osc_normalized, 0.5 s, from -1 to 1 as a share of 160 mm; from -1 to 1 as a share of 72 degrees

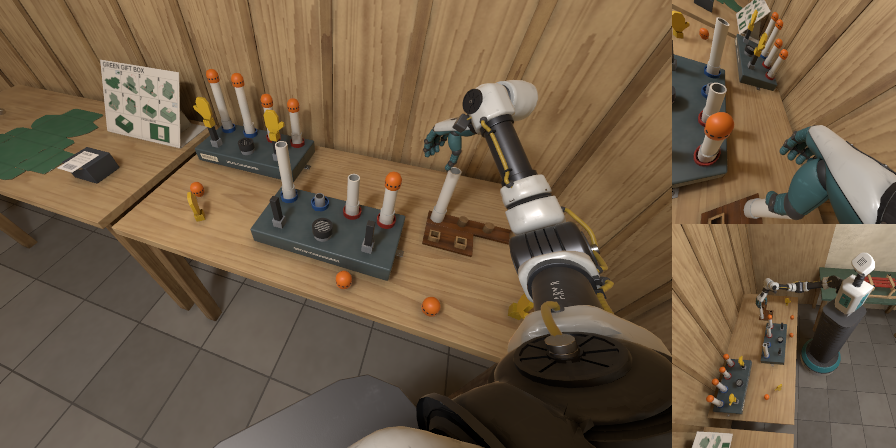R 523 -554 267, 1 0 -100, 100 10 1, 55, tips 15 12 124, 21 82 126, 4 82 125, -13 82 122, -28 84 109. Base. Head -25 48. Camera 65 -40 721, 60 -28 -75, -42 -91 0

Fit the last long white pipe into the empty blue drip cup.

[-0.036, -0.341, -0.154, -0.003, -0.006, -0.056, -0.15, 0.000, 0.000, 0.000, 0.000, 0.000, 0.000, 0.000, 0.000, 0.000, 0.000, 0.000, 0.000, 0.000, 0.000, 0.000, 0.000, 0.000, 0.000, 0.000, 0.000]
